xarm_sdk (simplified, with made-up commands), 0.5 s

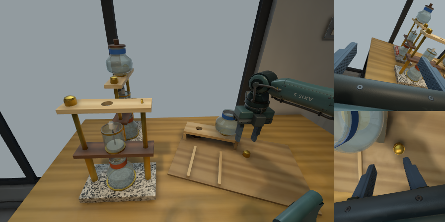R 389 -514 99, 1 0 -100, -43 -90 0, 48. L 399 275 269, 84 -54 -7, -52 -84 16, 110. Base. Head -28 29. Camera 110 -43 463, 78 -41 -48, -47 -88 0
right.set_servo_cartesian([389.4, -513.8, 98.8, -179.8, -0.7, -25.3])
right.set_gripper_position(373)
left.set_servo_cartesian([399.1, 275.1, 268.9, 113.1, -79.8, 34.7])
left.set_gripper_position(850)
base.move(0.0, 0.0, 0.0)
head.move(-28.0, 28.5)

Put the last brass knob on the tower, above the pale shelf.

right.set_servo_cartesian([382.0, -536.4, 68.3, -179.8, 0.3, -25.3])
head.move(-27.9, 28.5)
